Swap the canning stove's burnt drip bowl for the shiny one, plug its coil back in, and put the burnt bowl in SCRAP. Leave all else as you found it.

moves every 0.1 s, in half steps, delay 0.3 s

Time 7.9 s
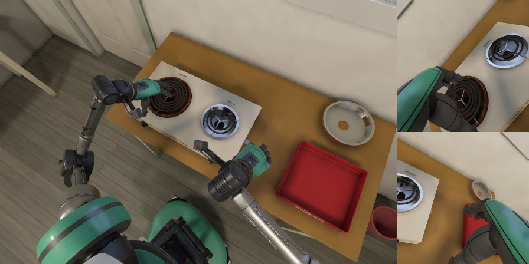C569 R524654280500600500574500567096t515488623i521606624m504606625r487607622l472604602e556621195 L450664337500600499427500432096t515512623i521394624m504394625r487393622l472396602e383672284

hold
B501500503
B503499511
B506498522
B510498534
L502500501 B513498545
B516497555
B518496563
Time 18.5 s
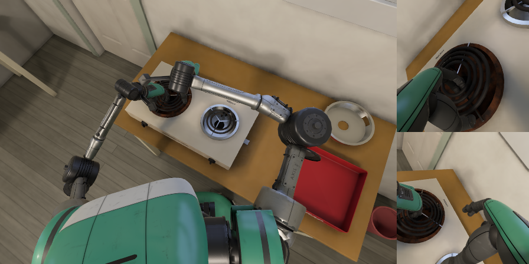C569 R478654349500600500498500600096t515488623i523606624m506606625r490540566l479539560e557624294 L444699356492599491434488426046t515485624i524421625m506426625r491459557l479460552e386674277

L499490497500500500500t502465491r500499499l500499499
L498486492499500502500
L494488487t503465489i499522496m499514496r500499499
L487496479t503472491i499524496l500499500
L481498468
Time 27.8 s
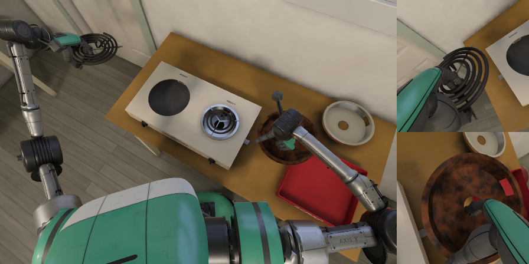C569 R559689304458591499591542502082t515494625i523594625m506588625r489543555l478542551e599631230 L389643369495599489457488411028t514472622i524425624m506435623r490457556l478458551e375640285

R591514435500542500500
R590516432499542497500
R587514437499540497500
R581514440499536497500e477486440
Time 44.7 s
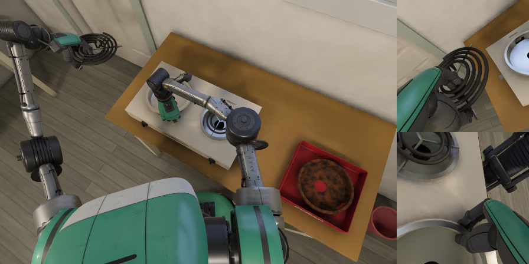C569 R461700346485593534531537413000t514540625i523554625m506554625r490543555l478542551e522639301 L389643369494599490457488410028t514474623i524426624m506436624r490457556l478458551e375641285

R502496497t500499500i499502500m500502500
R503496495t500499500i500503500m500503500 Lt504480495
R501496494t500498500i500503500m500503500
R503496495t500492499i500509499m500509500r500499504l501499503
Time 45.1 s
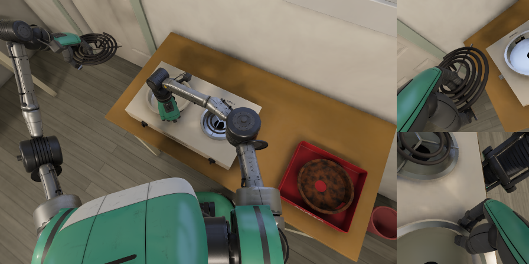C569 R461700345485593534531537413003t514537625i523555626m506555625r490543555l478542551e522638301 L389643369494599490457488410028t513474623i523426624m506436624r490457556l478458551e375641285

R503496495t501487499i500515499m500513500
R504496493t501484499i500521498m500519500r500498507l501498506
R502494492t500487500i500520499m500517500r500499504l500499503 L504498498
R501480494501500498500t500492500i501517499m500509500r500500502 L517508491501502498500t503481496i499517497m500504499
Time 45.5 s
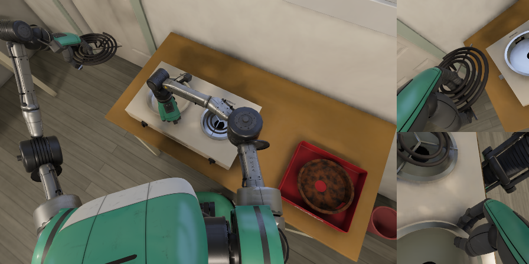C569 R461699345485593534531537413019t515530625i523564625m506564625r490542558l478541553e523638301 L389643369494599490457488410029t514474623i523426624m506436624r490457556l478458551e375641285

R501464498i501512500r500500502l500500502 L532522484501504498500
R504446498501502498500i501501501m500499500 L552538475502508497500
R512436491i500493502m500498500r500500502 L566546466503510495500
R535438479i500491501r500500502l501500502 L575552463503512495500
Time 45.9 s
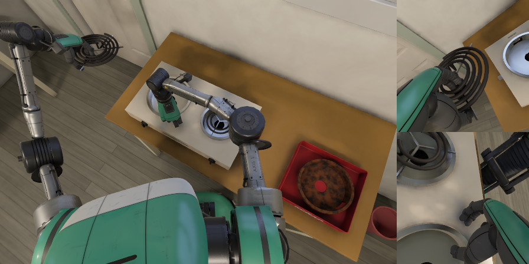C569 R461697344486593535531537413049t515517624i523584623m506579625r490541562l478540556e524637301 L391645368495599490456489411029t514475623i524426624m506436624r490457556l478458551e374641285

R559448467i500494501 L576552461501512494500
R576460456 L578554462501512494500
R580466454r500499501 L578554462501512494500
R576470456 L576554461501512494500
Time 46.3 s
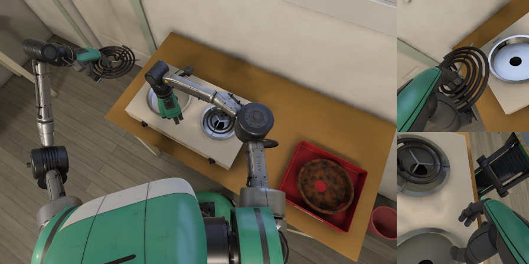C569 R467684340486593535531538413046t515516624i524578625m506577625r490541565l479539559e533631301 L405656360497600492449491414029t514475623i525426624m507435624r490457556l478458551e373655280

R567474460497498501500 L574554460501512494500
R553480468 L574554460501512494500
R538486478 L575554463501510494500
R520492489 L568556466503510495500
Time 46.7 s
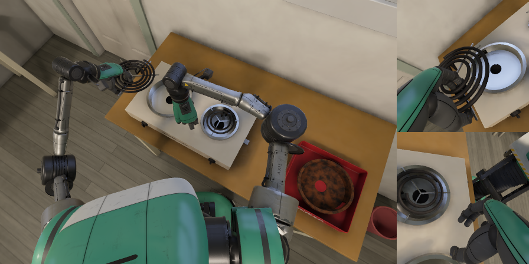C569 R481678332486592535531538413046t515516624i524577626m506577625r490540566l479539559e546629298 L418666354499600492443493418029t514475623i525426624m507435624r490457556l478458551e374662277

L559560470502508497500
L540560479502506497500
R498500499 L523558488500504496500t504480495
L509556496
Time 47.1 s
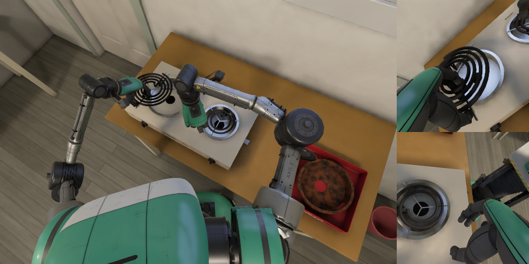C569 R487676329485593534531537413046t515516624i524577626m506577625r490540566l479539559e555629295 L433678347501600493438495422029t514475623i525426624m507435624r490457556l478458551e376671273

L504552500
L502546501
L500538500
L500522500
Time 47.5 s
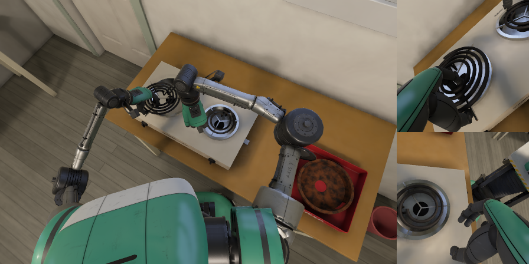C569 R487676329485593534531537413046t515516624i524577626m506577625r490540566l479539559e555629295 L437691345503600492436496424029t514475623i525426624m507435624r490457556l478458551e377677268

L500506500
hold
hold
L502498501
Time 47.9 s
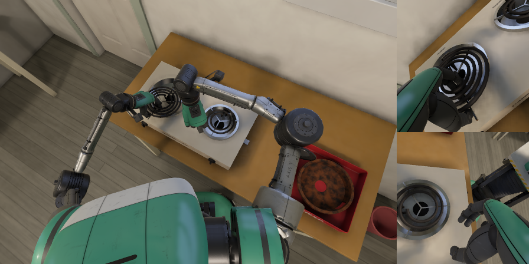C569 R487676329485593534531537413046t515516624i524577626m506577625r490540566l479539559e555629295 L437697345503600492436496423029t515475623i525426624m507435624r490457556l478458551e377679266

L503498506502500501500
L504498509
L506498510501500503500
L507500508
L508500509
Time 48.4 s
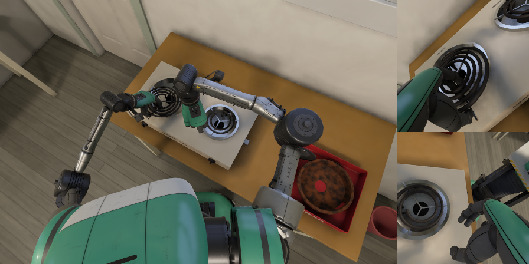C569 R487676329485593534531537413046t515516624i524577626m506577625r490540566l479539559e555629295 L438697346502600493436495423029t515475623i525426624m507435624r490457556l478458551e378679267

L507500508
L506496510
L506496510
L506498510
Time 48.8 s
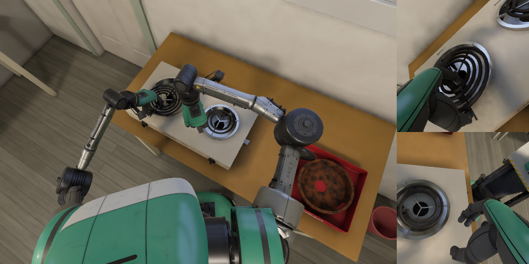C569 R487676329485593534531537413046t515516624i524577626m506577625r490540566l479539559e555629295 L439698348501600492436494424029t515475623i525426624m507435624r490457556l478458551e379679269

L507498511
L506498510t505480495i497517496
L506496510
L506496510
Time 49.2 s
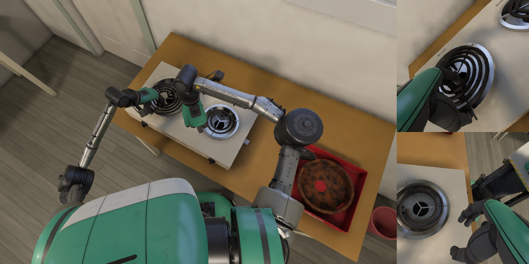C569 R487676329485593534531537413046t515516624i524577626m506577625r490540566l479539559e555629295 L441698350501600492436494424029t515475623i525426624m507435624r490457556l478458551e381678271

L507496511
L507498508
L506498506t502479495m499503499
L504498505
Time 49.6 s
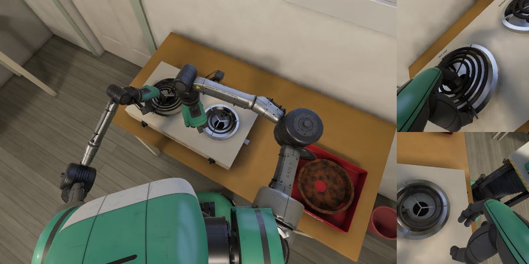C569 R487676329485593534531537413046t515516624i524577626m506577625r490540566l479539559e555629295 L442698353501600492436494424029t517475623i523427624m506436624r490457556l478458551e383678272

L501496503502498501500
L498496499
L499496497
L498500499500500500500t502486497i499512498m500503499
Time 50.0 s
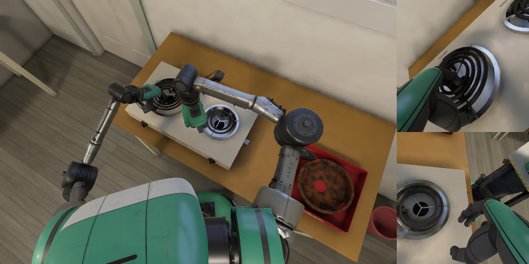C569 R487676329485593534531537413046t515516624i524577626m506577625r490540566l479539559e555629295 L443698354501600492436494424029t515475623i523427624m506436624r490457556l478458551e384678273

L500498500t501496500i500504500m500501500
L501498498503502499500t500501500i500499500m500499500
L501496498504502500500t500501500m500499500
L499496497506502501500t500501500i500499500m500498500
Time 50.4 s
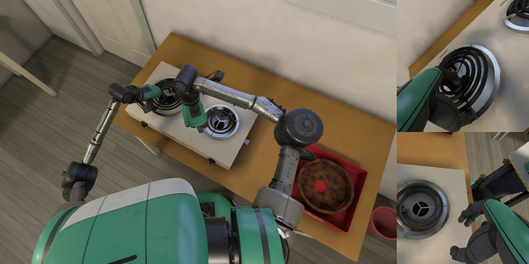C569 R487676329485593534531537413046t515516624i524577626m506577625r490540566l479539559e555629295 L442698354500600492436493423030t515475623i524426624m506435624r490457556l478458551e384677273

L502496497506502501500i500499500m500498500
L502498497506504501500t500505500i500494500m500491500r500501502l500501501
L502498497504504500500t501512500i499487500m500484500r500501504l501502503
L501500498504502500500t501513501i499486501m500486501l501502506
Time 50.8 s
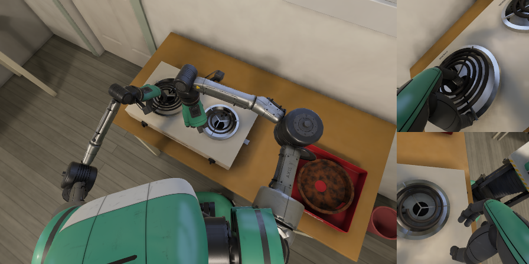C569 R487676329485593534531537413046t515516624i524577626m506577625r490540566l479539559e555629295 L442698353499600495435496424037t515480624i524423624m506433624r490457556l478458551e383678272

L501498498t501511500m500490500r500501506l500501504
Lt500504500i500500501m500496500
Lt500498500i501505500m500499500r500501505l500500502
Li501507500r500500502
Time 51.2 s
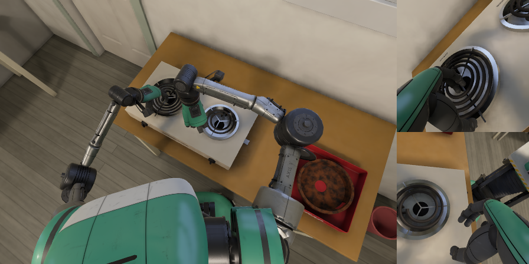C569 R487676329485593534531537413046t515516624i524577626m506577625r490540566l479539559e555629295 L443698353499600498434498425066t515493624i523408625m506417625r490459561l478460556e382678272

Lt500497500r500500502
Ll500500501
hold
L500500500l501500501
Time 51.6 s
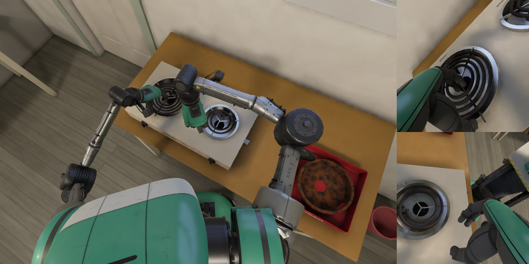C569 R487676329485593534531537413046t515516624i524577626m506577625r490540566l479539559e555629295 L443698353498600498434498425062t515492624i524415625m506416625r490460565l478460558e382678272

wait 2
Lt500499500l500501501
L501502498498500503500t500494500i500505500m500505500
L502504497494500506500
L501502498494500506500t500499500i500505500m500505500
L501502498495500504500i499500500m500505500
L501502498m500505500
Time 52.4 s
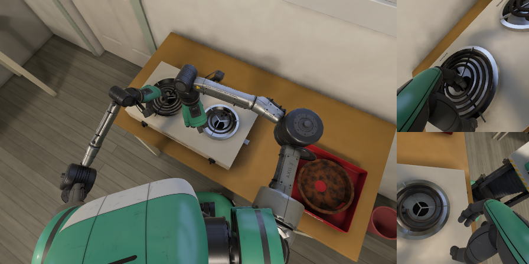C569 R487676329485593534531537413046t515516624i524577626m506577625r490540566l479539559e555629295 L443698353497600497434496425056t515489624i524417626m506418625r490460566l479461560e383678272

L501502498498500503500t500498500i500501500m501500500
Lt501485499i500507499m500504499r500500499l500499499
L500500500497500501500t502473496i499513498m500510497r500500497l501500497
Lt502466493i498516498m499514496l501500497
